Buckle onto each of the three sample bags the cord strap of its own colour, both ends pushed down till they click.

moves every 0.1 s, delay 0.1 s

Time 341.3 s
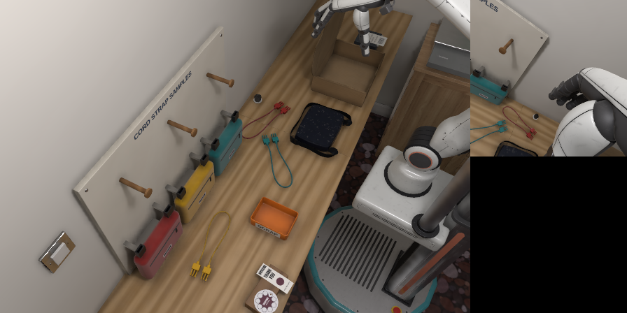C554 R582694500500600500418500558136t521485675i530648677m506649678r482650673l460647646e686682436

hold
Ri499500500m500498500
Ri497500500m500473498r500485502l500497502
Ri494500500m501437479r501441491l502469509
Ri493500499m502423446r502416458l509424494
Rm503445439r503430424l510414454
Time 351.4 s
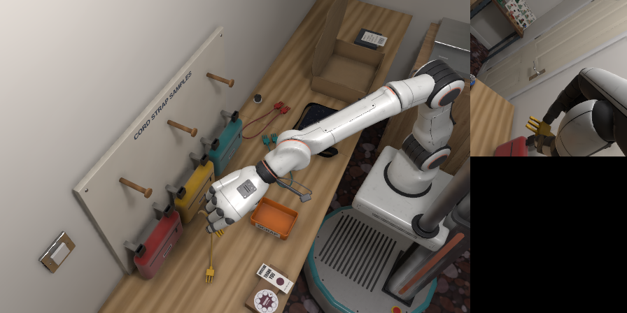C554 R490744375448585502441466427009t522546677i522589679m510564589r485561579l469559572e634681442

R518457500511494520500
R519459500512495521500
R522466501512496521500
R523481504512497519500
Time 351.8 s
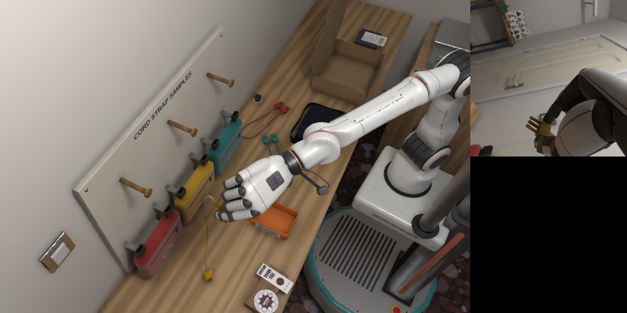C554 R496724375423563508461463416009t522546677i522588679m510564589r485561579l469559572e648678447

R522497507514499517500
R515520511515501515500
R509538515516504513500
R499550519518506512500
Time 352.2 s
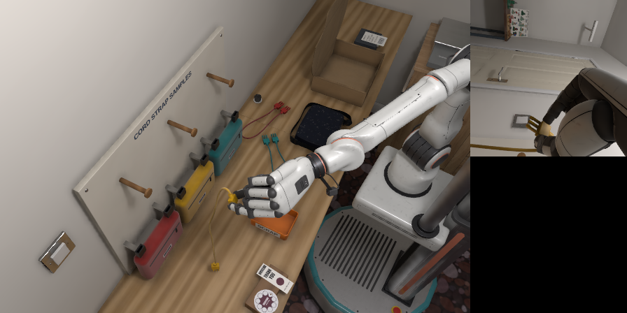C554 R505721378409537516472471408009t522546677i522588679m510564589r485561579l469559572e658677451

R490554524519509512500
R480552530518511511500
R472546535516512510500
R466543536512510507500
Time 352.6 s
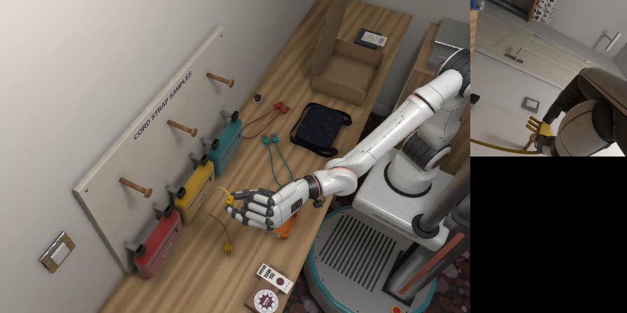C554 R501741389407514533465490407009t522546677i522588679m510564589r485561579l469559572e648678446

R463539534507507504500
R460536535503505502500
R460533536501503501500t502513496
R461532537
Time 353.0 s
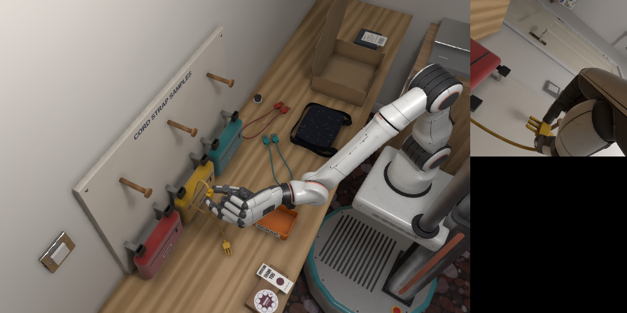C554 R484757404411502545455498411009t522546677i522588679m510564589r485561579l469559572e629684438

R462531538501501500500
R466527533
R472523527
R481516520500500500500
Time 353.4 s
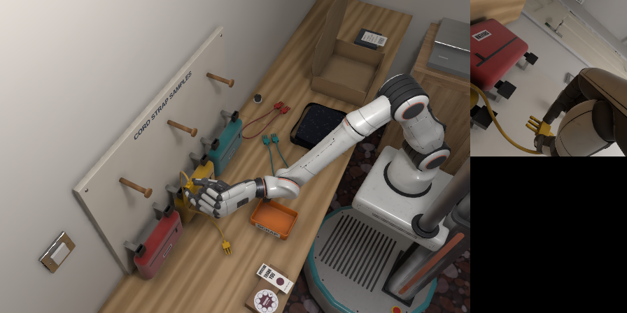C554 R468770419412500547453500412009t522546676i522589679m510564589r485561579l469559572e612693439

R488511514
R494505507
R499501502
hold
